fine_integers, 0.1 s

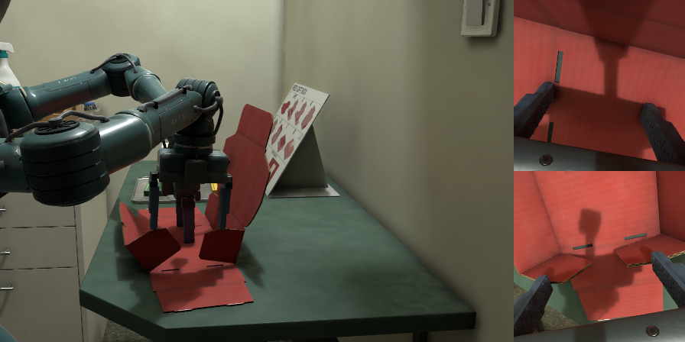R 470 -104 890, -8 -1 -100, 99 15 -8, 105. L 464 77 815, 1 0 -100, 15 -99 0, 91. Base. Camera 467 -985 1185, 13 96 -23, 99 -13 1
47043,-10355,89000,-20117,-23423,912,10475,46418,7721,81489,-31322,-2329,-117,9124,0,0,0

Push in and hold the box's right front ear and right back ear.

46247,-10462,88149,-20006,-23287,1198,10499,46298,7855,80585,-31298,-2281,-50,9155,3,5,1
